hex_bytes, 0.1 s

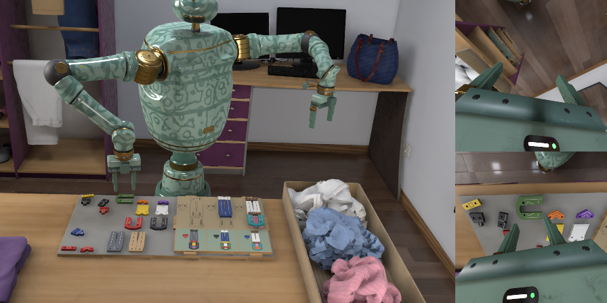R -314 965 1663, 0 100 0, 97 0 26, 51. L 422 803 1985, 0 100 0, 71 0 71, 110. Base. Camera 1042, 2 43 90, 100 -6 0

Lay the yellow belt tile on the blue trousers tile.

8956BA7FD7FD8007D1886800800800800800800000800800800
